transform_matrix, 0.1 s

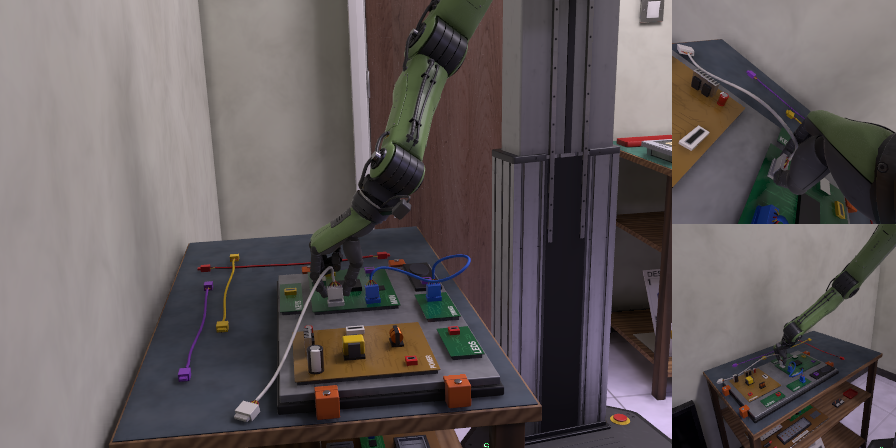R 268 -616 841, -8 0 -100, -21 -98 2, 8, tips 13 31 124, 15 64 125, 7 45 63, -10 43 56. Base. Camera 1372 -864 1271, -94 22 -27, 24 97 -5
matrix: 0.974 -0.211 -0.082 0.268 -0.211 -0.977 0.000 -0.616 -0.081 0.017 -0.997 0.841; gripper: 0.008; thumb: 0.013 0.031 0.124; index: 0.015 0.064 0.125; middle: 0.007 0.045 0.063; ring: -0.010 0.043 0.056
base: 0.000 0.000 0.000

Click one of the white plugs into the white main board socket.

matrix: 0.974 -0.211 -0.083 0.267 -0.211 -0.977 0.005 -0.614 -0.082 0.013 -0.997 0.838; gripper: 0.000; thumb: 0.020 0.070 0.105; index: 0.023 0.025 0.105
